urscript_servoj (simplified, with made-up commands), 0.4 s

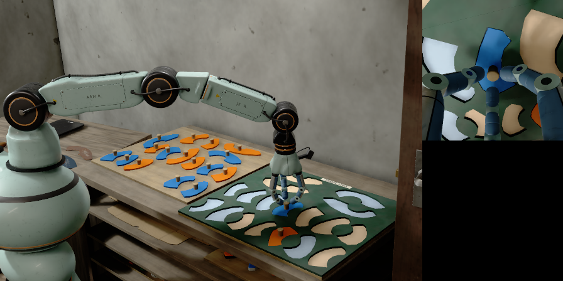R joints 47 75 35 4 67 83, 471 -519 49, 1 0 -100, -67 -75 -1, 23, tips 0 -20 146, 17 10 146, -17 9 146. Torso joints 313. Base. Camera -696 -1478 817, 63 69 -36, 72 -69 -6
servoj([0.8228, 1.3080, 0.6085, 0.0770, 1.1668, 1.4483])
rq_move(214)
set_thumb([0.000, -0.020, 0.146])
set_index([0.017, 0.010, 0.146])
set_middle([-0.017, 0.009, 0.146])
set_torso([0.313])
set_base([0.000, 0.000, 0.0000])

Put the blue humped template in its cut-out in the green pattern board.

servoj([0.7409, 1.0643, 1.0236, 0.0798, 0.9883, 1.5413])
rq_move(209)
set_thumb([0.000, -0.021, 0.146])
set_middle([-0.018, 0.010, 0.146])
set_base([0.000, 0.000, 0.0002])
